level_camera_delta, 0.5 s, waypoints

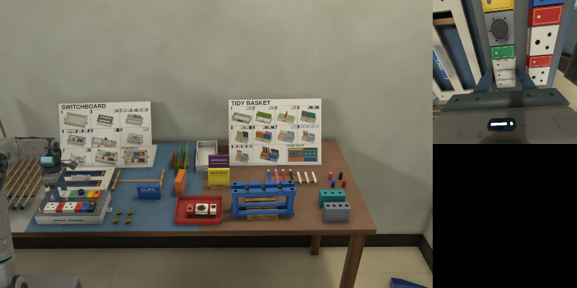R -648 1005 1230, 0 100 0, -2 0 -100, 58. Base. Camera 1064, -1 54 84, 100 2 0

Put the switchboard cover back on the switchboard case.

R502472514500500500500 B500500500
